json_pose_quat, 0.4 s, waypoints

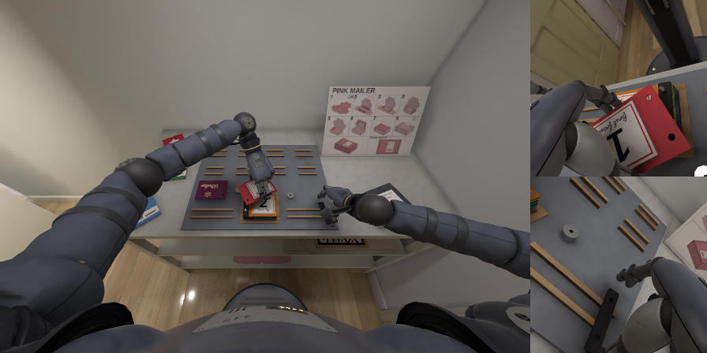R 418 -220 52, 1 0 -100, 99 16 1, 96, tips 15 -9 124, 24 102 126, 6 102 125, -10 40 66, -21 39 60. L 485 26 90, -1 -1 -100, 88 47 -1, 86, tips 16 4 125, 23 -97 125, 6 -97 125, -10 -43 56, -22 -42 51. Base. Head 0 52. Camera 125 0 615, 61 0 -79, 0 -100 0
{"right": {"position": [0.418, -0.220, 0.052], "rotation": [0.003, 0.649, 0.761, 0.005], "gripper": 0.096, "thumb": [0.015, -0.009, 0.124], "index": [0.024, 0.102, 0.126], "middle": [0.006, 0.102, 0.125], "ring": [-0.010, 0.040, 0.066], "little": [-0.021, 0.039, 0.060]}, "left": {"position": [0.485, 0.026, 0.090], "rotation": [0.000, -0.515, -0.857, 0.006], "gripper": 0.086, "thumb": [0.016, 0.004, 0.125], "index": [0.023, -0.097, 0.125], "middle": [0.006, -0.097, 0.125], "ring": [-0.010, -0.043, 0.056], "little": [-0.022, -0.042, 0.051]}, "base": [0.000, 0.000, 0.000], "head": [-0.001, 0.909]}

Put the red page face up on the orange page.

{"right": {"thumb": [0.015, -0.008, 0.124], "index": [0.024, 0.102, 0.125], "middle": [0.006, 0.103, 0.125], "ring": [-0.010, 0.041, 0.066]}, "left": {"position": [0.441, 0.013, 0.090], "rotation": [0.005, -0.702, -0.712, 0.004], "gripper": 0.071, "thumb": [0.015, -0.006, 0.125], "index": [0.024, -0.092, 0.126], "middle": [0.006, -0.093, 0.125], "ring": [-0.011, -0.043, 0.056], "little": [-0.021, -0.041, 0.052]}, "head": [-0.001, 0.907]}
